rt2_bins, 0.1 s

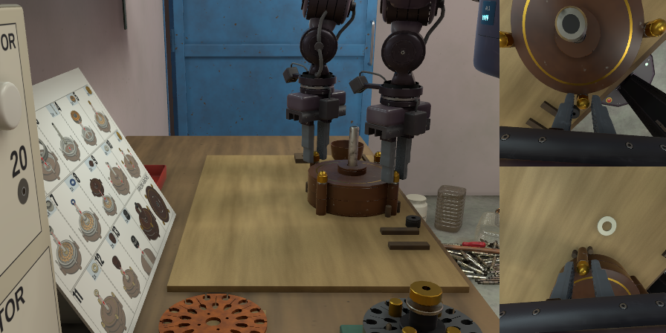R 430 -64 924, 0 0 -100, -81 -58 1, 24. L 307 60 925, 0 0 -100, -81 -58 0, 24. Base. Camera 552 954 1214, 0 -96 -29, -100 0 0

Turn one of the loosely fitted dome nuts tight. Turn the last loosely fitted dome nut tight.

0 128 128 128 128 127 167 200 128 128 128 128 128 168 200 128 128 128
